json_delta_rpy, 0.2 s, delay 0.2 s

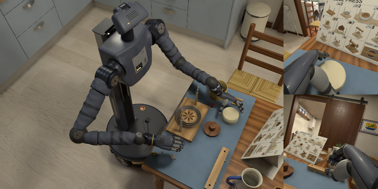R 522 -229 944, 54 54 -65, 75 4 66, 13, tips 15 33 124, 22 61 125, 4 61 125, -12 62 122, -28 64 109. L 654 155 839, 41 -49 -77, -77 -64 0, 96, tips 15 20 119, 21 -113 121, 4 -115 121, -13 -115 117, -28 -112 97. Base. Camera 842 -858 2295, -40 46 -79, 81 57 -8

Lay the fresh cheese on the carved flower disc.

{"left": {"position": {"x": 0.2, "y": 0.4, "z": -7.0}}}
